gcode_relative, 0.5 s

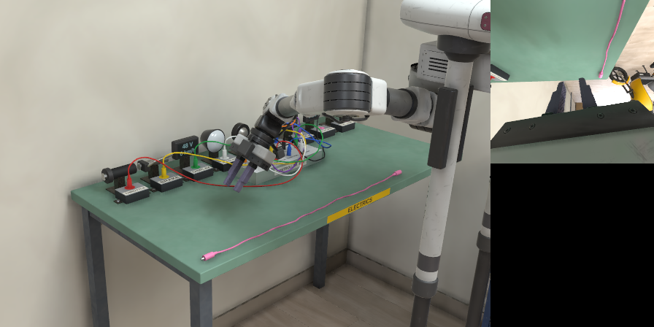R 577 354 121, 10 59 -80, -98 -6 -17, 26. Base. Camera -478 1283 732, 68 -63 -37, -67 -74 1

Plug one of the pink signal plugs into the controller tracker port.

G91 G1 X-62.0 Y74.2 Z-49.6 A15.9 B8.9 C1.1 S26.4
